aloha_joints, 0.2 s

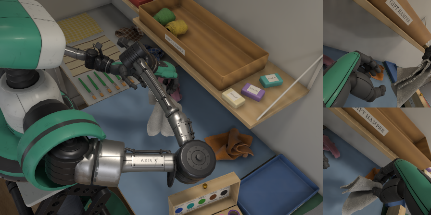R joints 76 34 -64 128 50 -108 77, 401 -44 360, 1 -1 -100, 100 0 1, 1, tips 12 40 123, 21 56 125, 4 58 125, -13 52 122, -28 54 109. L joints 7 74 -36 126 153 -6 -16, 394 95 267, 0 -96 -27, -100 0 0, 31, tips 15 -24 124, 21 -70 125, 4 -69 125, -12 -70 122, -28 -72 109. Torso joints 349. Base. Camera -26 -653 1092, 38 55 -75, 83 -56 1
[0.119, 1.285, -0.621, 2.204, 2.673, -0.106, -0.277, 0.32, 0.015, -0.024, 0.124, 0.021, -0.070, 0.125, 0.004, -0.069, 0.125, -0.012, -0.070, 0.122, -0.028, -0.072, 0.109, 1.332, 0.601, -1.118, 2.241, 0.878, -1.876, 1.344, 0.01, 0.012, 0.040, 0.123, 0.021, 0.056, 0.125, 0.004, 0.058, 0.125, -0.013, 0.052, 0.122, -0.028, 0.054, 0.109, 0.349, 0.000, 0.000, 0.000]

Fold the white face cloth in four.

[0.169, 1.245, -0.685, 2.210, 2.567, -0.073, -0.184, 0.32, 0.015, -0.025, 0.124, 0.021, -0.070, 0.125, 0.004, -0.070, 0.125, -0.012, -0.071, 0.122, -0.028, -0.073, 0.109, 1.332, 0.601, -1.117, 2.241, 0.878, -1.877, 1.345, 0.00, 0.017, 0.055, 0.118, 0.020, 0.047, 0.122, 0.004, 0.054, 0.124, -0.013, 0.052, 0.121, -0.028, 0.054, 0.109, 0.349, 0.000, 0.000, 0.000]
